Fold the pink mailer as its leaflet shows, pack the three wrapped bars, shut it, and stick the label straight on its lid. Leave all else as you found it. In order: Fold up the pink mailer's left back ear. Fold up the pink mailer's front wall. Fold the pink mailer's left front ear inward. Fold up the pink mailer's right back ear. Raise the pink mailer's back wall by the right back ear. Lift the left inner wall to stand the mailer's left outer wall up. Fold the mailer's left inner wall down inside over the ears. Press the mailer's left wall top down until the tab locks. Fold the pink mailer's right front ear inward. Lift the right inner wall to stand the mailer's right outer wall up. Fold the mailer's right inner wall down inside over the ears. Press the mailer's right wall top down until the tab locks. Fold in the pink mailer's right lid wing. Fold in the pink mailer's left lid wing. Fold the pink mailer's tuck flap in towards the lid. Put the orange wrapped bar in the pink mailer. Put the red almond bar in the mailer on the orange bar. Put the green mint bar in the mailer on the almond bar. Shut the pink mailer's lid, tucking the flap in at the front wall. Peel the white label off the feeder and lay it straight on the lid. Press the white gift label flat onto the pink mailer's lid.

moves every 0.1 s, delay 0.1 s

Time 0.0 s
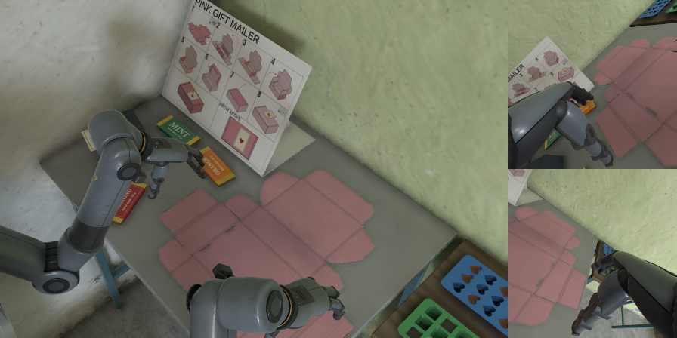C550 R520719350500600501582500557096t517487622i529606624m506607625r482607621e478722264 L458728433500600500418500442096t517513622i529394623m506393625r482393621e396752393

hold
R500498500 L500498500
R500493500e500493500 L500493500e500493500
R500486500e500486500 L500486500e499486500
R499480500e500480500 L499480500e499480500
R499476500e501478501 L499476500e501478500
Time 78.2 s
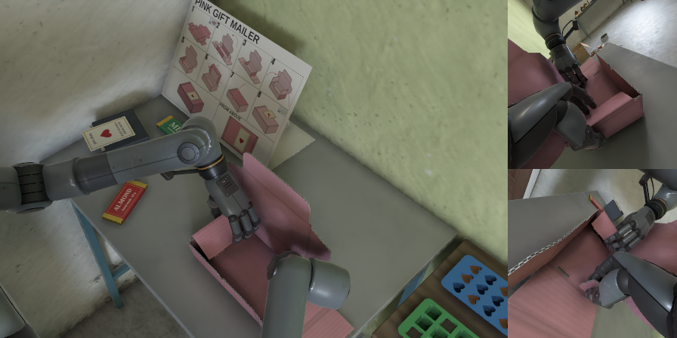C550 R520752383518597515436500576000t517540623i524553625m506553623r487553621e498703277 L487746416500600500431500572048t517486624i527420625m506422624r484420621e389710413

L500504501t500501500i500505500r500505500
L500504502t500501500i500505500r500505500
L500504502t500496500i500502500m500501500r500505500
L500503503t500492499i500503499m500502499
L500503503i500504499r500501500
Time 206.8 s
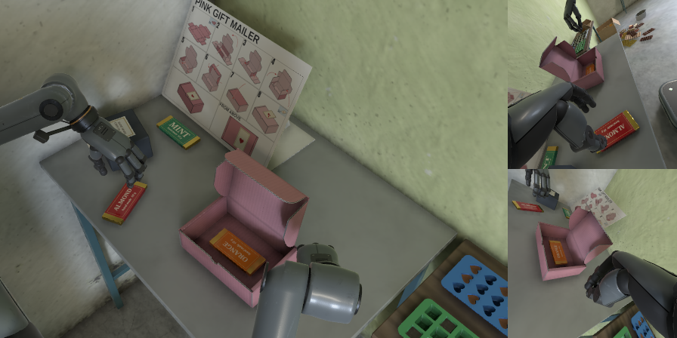C550 R524717365500600506502494600000t515542623i524552625m506554624r487551621e488709267 L424735441500600500407500537059t517491624i527415625m506415624r484415621e326699411

L501537495m500496500
L501540497r500499500
L501534499500499500500
L500523499
L500511499
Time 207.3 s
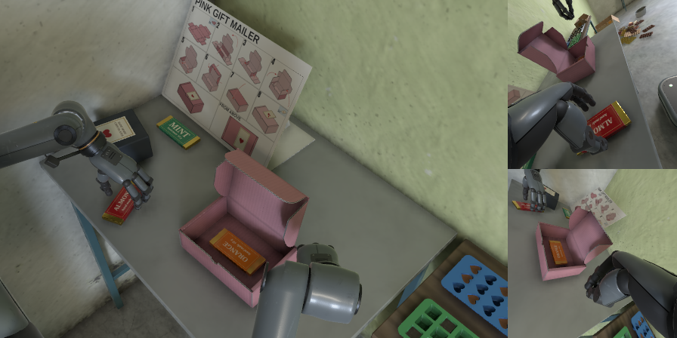C550 R524717365500600506502494600000t515542623i524552625m506554624r487551621e488709267 L424752440500600500407500536066t517495624i527412625m506412624r484412621e327703407

hold
hold
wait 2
L500501500
L500503500
L500505500
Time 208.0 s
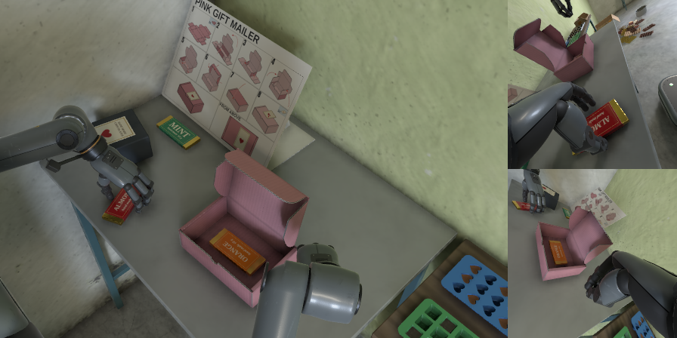C550 R524717365499600506502494600000t515542623i524552625m506554624r487551621e488709267 L424754440500600500407500536066t517495624i527412625m506412624r484412621e327704407

L500505500
L500506500
L500500500
hold
hold
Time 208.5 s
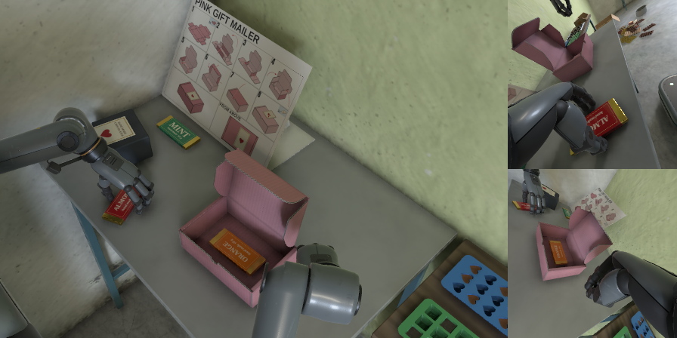C550 R524717365500600507502493600000t515542623i524552625m506554624r487551621e488709267 L424754440500600500407500536066t517495624i527412625m506412624r484412621e327704406

hold
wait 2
Lt500498500i500501500m500501500r500501500
L499500500t500493500i499507500m500507500r501507500
Lt500487500i499512500m500512500r501512500
Li499511500m500512500r501512500
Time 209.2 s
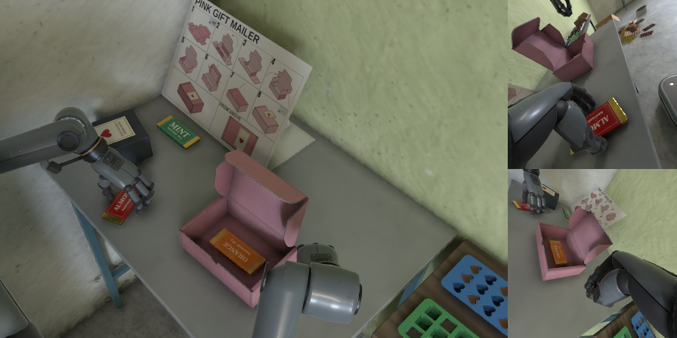C550 R524717365499600506502494600000t515542623i524552625m506554624r487551621e488709267 L424754440500600500407500536059t517491624i527416625m506415624r484415621e327704406

Lt500497500i500501500m500500501r500505500
Lt500494500i500501500m500498500
Lt501489499i500503500m500499500r500501500
Lr500501500
Lt500489498i499507499m500504499
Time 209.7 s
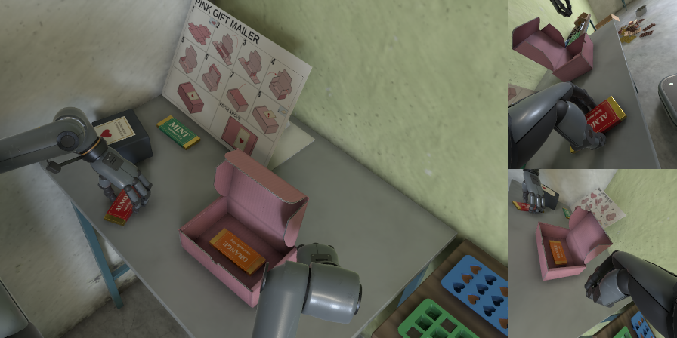C550 R524717365500600506502494600000t515542623i524552625m506554624r487551621e488709267 L424754440500600500407500536048t517485624i527420625m506420625r485421621e327704406

Lt500490499i499508499
hold
hold
L500491500
L500477500
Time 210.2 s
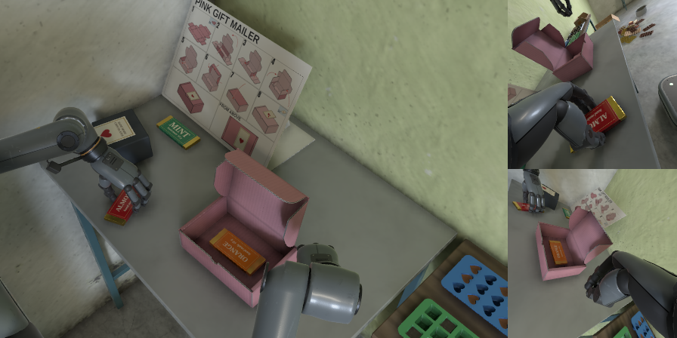C550 R524717365499600506502494600000t515542623i524552625m506554624r487551621e488709267 L424753440500600500407500536048t517485624i526421625m506421624r485421621e327703407

L501459500
L501445499
L513447492500492500500
L529461480500481500500
L541480472500474501500e519513503
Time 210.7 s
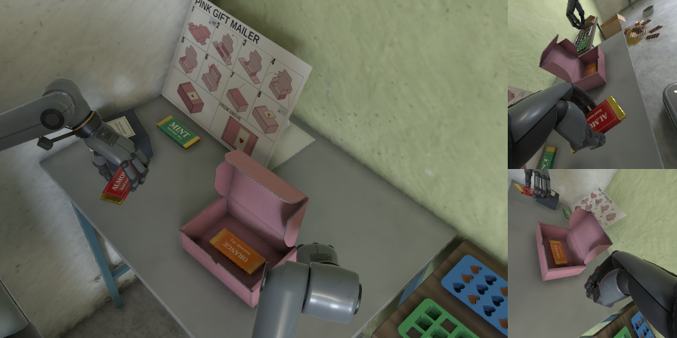C550 R524717365500600506502494600000t515542623i524552625m506554624r487551621e488709267 L430730436500600500403500523048t517486624i526421625m506421624r485421621e327700411

L546494468500470500500e528522499
L549500466500468500500e538528496
L550502465500468499500e548530494
L550502465501468499500e557529491
L550502465501468500500
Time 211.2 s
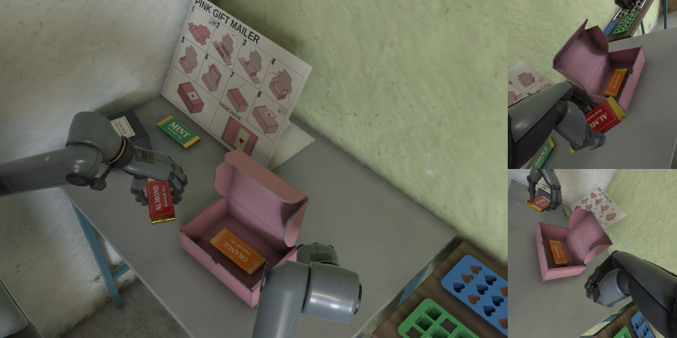C550 R524717365500600506502494600000t515542623i524552625m506554624r487551621e488709267 L455729419499600500406499466048t517486624i526421625m506421624r485421621e349713410

L550502465501468499500
L551503465501469499500
L552510470502477498500
L553519479504487496500
L544536492502495498500
